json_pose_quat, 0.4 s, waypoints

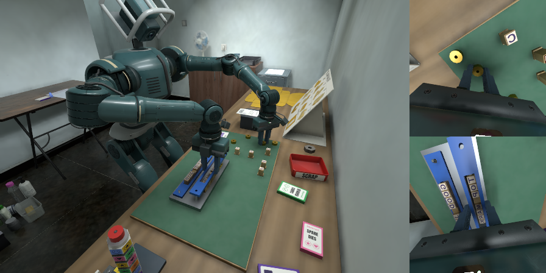R 470 -237 77, 0 0 -100, 100 0 0, 33. L 591 87 30, 1 0 -100, -68 -73 -1, 24. Base. Camera 686 -713 511, -38 77 -51, 90 43 -2
{"right": {"position": [0.470, -0.237, 0.077], "rotation": [0.001, 0.709, 0.705, 0.000], "gripper": 0.033}, "left": {"position": [0.591, 0.087, 0.030], "rotation": [0.003, -0.931, 0.365, -0.003], "gripper": 0.024}, "base": [0.000, 0.000, 0.000]}

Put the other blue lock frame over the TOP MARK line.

{"right": {"position": [0.470, -0.237, 0.072], "gripper": 0.001}, "left": {"position": [0.590, 0.087, 0.030], "gripper": 0.000}}
